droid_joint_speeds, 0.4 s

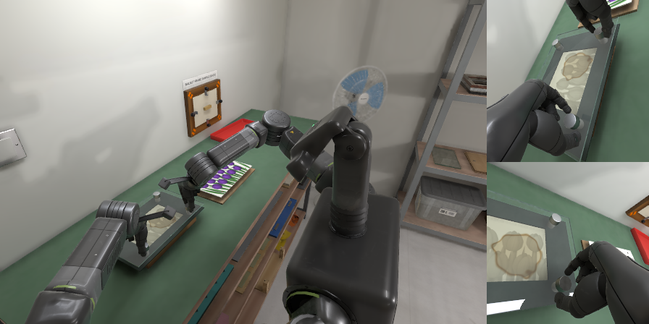R joints 118 25 -103 104 71 -93 107, 534 -96 78, 0 0 -100, 87 -50 0, 18, tips 15 24 124, 15 70 125, 6 43 74, -10 41 66, -21 39 59. L joints 120 43 -107 103 95 -49 17, 532 105 78, 0 1 -100, -71 70 1, 19, tips 15 -23 124, 15 -70 125, 6 -43 74, -10 -40 66, -21 -39 59. Torso joints 196. Base. Camera 45 435 652, 41 -77 -50, -88 -47 1

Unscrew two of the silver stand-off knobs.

[0.15, -0.50, -0.32, -0.67, 0.74, -0.44, 1.16, 0.87, -0.001, 0.009, 0.002, 0.000, -0.011, 0.000, 0.000, 0.000, 0.000, 0.000, 0.000, 0.000, 0.000, 0.000, 0.000, -0.74, -0.18, 0.98, -0.70, 0.70, -0.91, -2.14, 0.87, 0.002, -0.011, 0.000, 0.000, 0.008, 0.000, 0.000, 0.000, 0.000, 0.000, 0.000, 0.000, 0.000, 0.000, 0.000, -0.002, 0.000, 0.000, 0.000]
